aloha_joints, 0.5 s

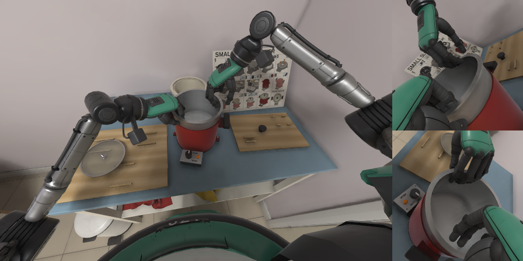R joints 69 51 -53 106 92 -89 -29, 445 -161 216, -4 -21 -98, 18 96 -21, 24, tips 15 27 125, 23 66 126, 6 66 126, -10 40 66, -22 39 60. L joints 25 30 -29 128 53 -68 -8, 410 -5 182, 19 -31 -93, -45 81 -36, 0, tips 16 -41 123, 21 -52 126, 4 -52 124, -12 -55 121, -28 -65 109. Torso joints 315. Base. Head -9 48. Camera 102 -13 514, 61 -10 -79, -16 -99 1
[0.438, 0.518, -0.508, 2.238, 0.932, -1.179, -0.147, 0.00, 0.016, -0.041, 0.123, 0.021, -0.052, 0.126, 0.004, -0.052, 0.124, -0.012, -0.055, 0.121, -0.028, -0.065, 0.109, 1.200, 0.891, -0.924, 1.847, 1.603, -1.550, -0.510, 0.25, 0.015, 0.027, 0.125, 0.023, 0.066, 0.126, 0.006, 0.066, 0.126, -0.010, 0.040, 0.066, -0.022, 0.039, 0.060, 0.315, 0.000, 0.000, 0.000, -0.158, 0.846]

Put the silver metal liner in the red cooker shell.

[0.431, 0.521, -0.503, 2.244, 0.934, -1.168, -0.151, 0.00, 0.019, -0.080, 0.099, 0.018, -0.023, 0.109, 0.005, -0.044, 0.120, -0.012, -0.052, 0.120, -0.029, -0.063, 0.108, 1.185, 0.895, -0.928, 1.850, 1.594, -1.535, -0.517, 0.12, 0.015, 0.033, 0.125, 0.023, 0.059, 0.126, 0.006, 0.060, 0.126, -0.010, 0.041, 0.066, -0.021, 0.039, 0.060, 0.315, 0.000, 0.000, 0.000, -0.157, 0.846]
